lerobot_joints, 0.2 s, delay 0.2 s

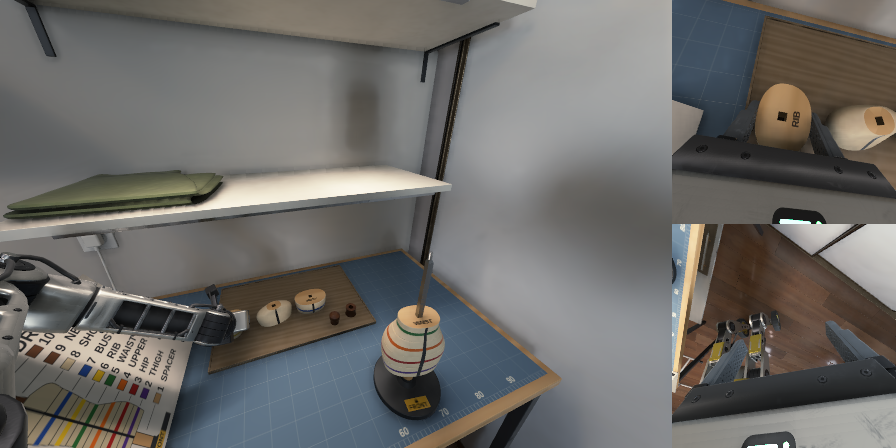R joints 149 86 -125 129 -71 106 -135, 288 -337 1061, 0 0 -100, 0 -100 0, 110. L joints 70 81 -115 103 12 -51 -65, 405 534 780, 51 50 -70, 70 -72 0, 66. Torso joints 400. Base. Head 28 24. Camera 122 43 1308, 81 43 -41, 47 -88 0
{"right_j1.pos": 149.4, "right_j2.pos": 85.5, "right_j3.pos": -124.6, "right_j4.pos": 129.1, "right_j5.pos": -70.9, "right_j6.pos": 106.3, "right_j7.pos": -135.0, "right_grip.pos": 100, "left_j1.pos": 70.4, "left_j2.pos": 81.3, "left_j3.pos": -115.5, "left_j4.pos": 103.0, "left_j5.pos": 12.1, "left_j6.pos": -51.4, "left_j7.pos": -64.9, "left_grip.pos": 60, "t1.pos": 400.2, "forward.pos": 0.0, "left.pos": 0.0, "turn_left.pos": 0.0, "pan.pos": 28.0, "tilt.pos": 23.9}

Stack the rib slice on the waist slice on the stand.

{"right_j1.pos": 149.4, "right_j2.pos": 85.5, "right_j3.pos": -124.6, "right_j4.pos": 129.1, "right_j5.pos": -70.9, "right_j6.pos": 106.3, "right_j7.pos": -135.0, "right_grip.pos": 100, "left_j1.pos": 74.7, "left_j2.pos": 88.2, "left_j3.pos": -111.5, "left_j4.pos": 110.2, "left_j5.pos": 16.8, "left_j6.pos": -52.4, "left_j7.pos": -75.8, "left_grip.pos": 51, "t1.pos": 400.3, "forward.pos": 0.0, "left.pos": 0.0, "turn_left.pos": 0.0, "pan.pos": 28.0, "tilt.pos": 24.0}
